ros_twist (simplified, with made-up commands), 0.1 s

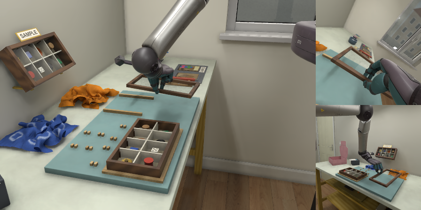R 460 -360 923, -11 -33 -94, -47 -82 34, 8, tips 15 35 124, 25 58 126, 5 58 125, -10 40 59, -21 40 54. Base. Camera 603 631 1309, -13 -90 -41, -99 14 -1

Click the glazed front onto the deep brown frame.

twist: {linear: {x: 0.011, y: 0.218, z: 0.049}, angular: {x: -0.01, y: 0.03, z: 1.27}}
gripper: {position: 0.000}
thumb: {thumb_x: 0.000, thumb_y: 0.000, thumb_z: 0.000}
index: {index_x: 0.000, index_y: 0.000, index_z: 0.000}
middle: {middle_x: 0.000, middle_y: 0.000, middle_z: 0.000}
ring: {ring_x: 0.000, ring_y: 0.000, ring_z: 0.000}
little: {little_x: 0.000, little_y: 0.000, little_z: 0.000}
cmd_vel: {linear: {x: 0.000, y: 0.000}, angular: {z: 0.00}}
